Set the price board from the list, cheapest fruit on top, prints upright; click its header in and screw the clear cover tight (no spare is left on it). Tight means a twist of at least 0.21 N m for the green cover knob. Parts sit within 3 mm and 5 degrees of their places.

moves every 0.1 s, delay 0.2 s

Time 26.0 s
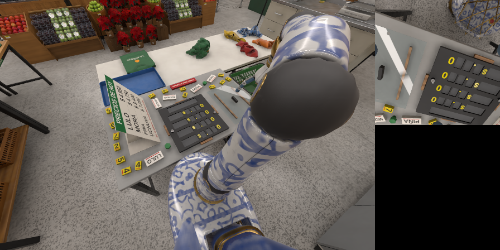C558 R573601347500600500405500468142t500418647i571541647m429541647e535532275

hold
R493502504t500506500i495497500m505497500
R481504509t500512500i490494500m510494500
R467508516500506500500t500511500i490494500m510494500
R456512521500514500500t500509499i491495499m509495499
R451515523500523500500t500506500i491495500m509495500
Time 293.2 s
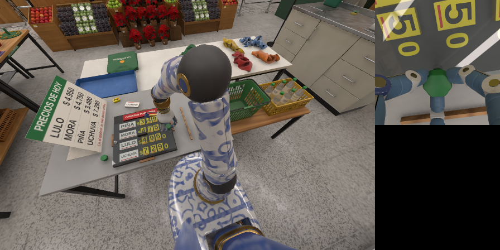C558 R472657344500600499547501588024t500481646i517509645m482510645e509538296

R500499500500553500500
R500499500500553500500t500516492m517488489
R500499500500553500500
R500499500500553500500
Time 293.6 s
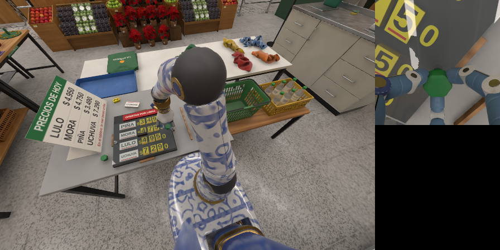C558 R472657344499600499596501529023t500481646i517510645m482510645e506539294

R500499500500550499500
R500498500500532499500
hold
hold
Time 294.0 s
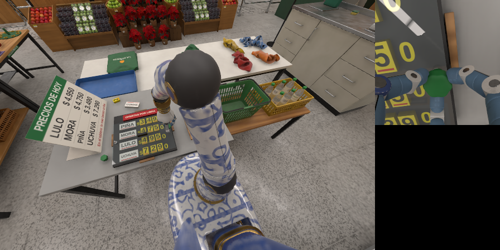C558 R472657344500600499589500455023t500481646i517510645m482510645e504539293

Rt500511495i488492494m511491494
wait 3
R499498499
hold
Rt500512495i486490492m513490493
Rt500514494i484489491m515489492
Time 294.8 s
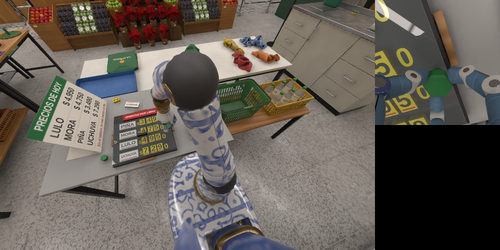C558 R472657344500600499584500446024t500481646i517510646m482510646e503539292

Rt500515492i482488489m517488490
Rt500508497i491494496m509494496
R499498500500498501500t500499500i500500501m499500500
R499498500500493501500i501500500m499500500
R500499500500485500500t500498500i501500500m499500500
R500499500500473500500t500498500i501500499m498501500
R500500500499457500500t500497500i502500499
R500500500500447500500t500494500i506502499m495504500
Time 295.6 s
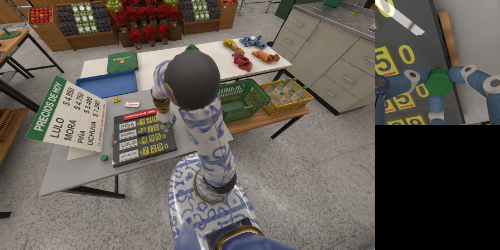C558 R472656344500600500590500456028t500479646i519512647m480511646e504539292

R500500500500444500500t500494500i506502499
R501500500500444500500i504502500m496503500
R501500500500443499500m499501500
R500500500500443499500
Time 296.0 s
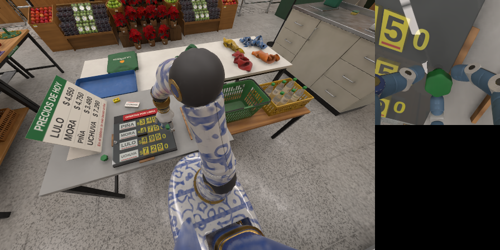C558 R472656344500600499597500525039t500473646i524514646m476514646e506539294

R500499500499444500500i500500501
R500500500499444500500
R500500500500444500500i499500500
R500500500500443500500
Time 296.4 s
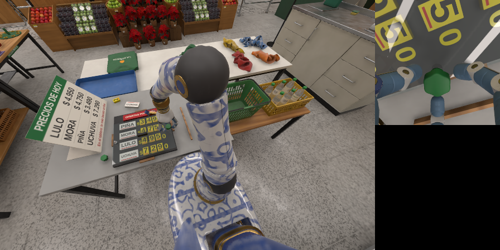C558 R472656344501600499547500588043t500471646i526515646m474515646e508538296

R501500500499443500500
R501500500499444499500
R500500500500444500500
R500500500500444500500
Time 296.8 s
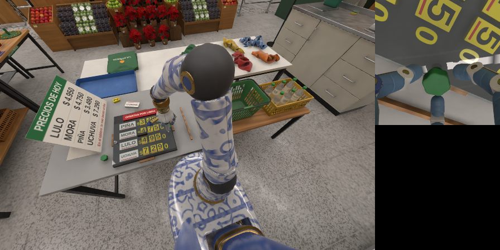C558 R472656344501600500466501594042t500471646i525515647m474515646e511538298

R500500500500443500500
R500500500499443499500
R500499500500444499500
R500499500500444500500
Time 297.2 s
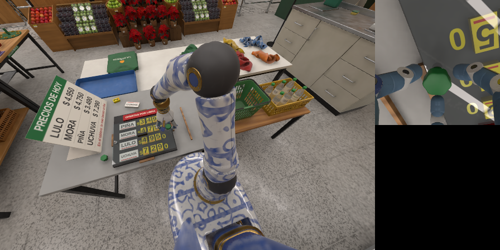C558 R472656344500600500408500539042t500471646i525515646m474515646e514539300

R500500500499443500500
R500500501499443499500e511503509
R500500501500444500500
R501500500500444500500
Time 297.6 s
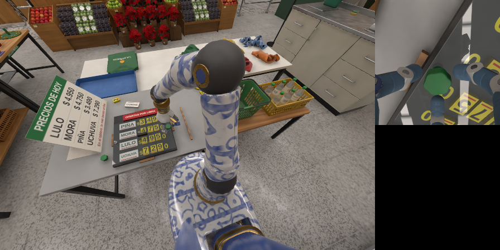C558 R472656344500600500409500458042t500471646i525515646m474515646e517539302

R500500499500444500500
R500500500499444499500
R501500500499443499500
R500500500500456500500
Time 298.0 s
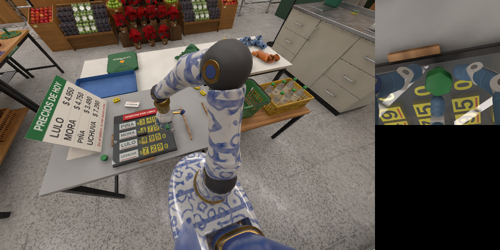C558 R472656344499600500470500405042t500471646i525515646m474515646e521540305

R500500500500478500500
hold
hold
hold
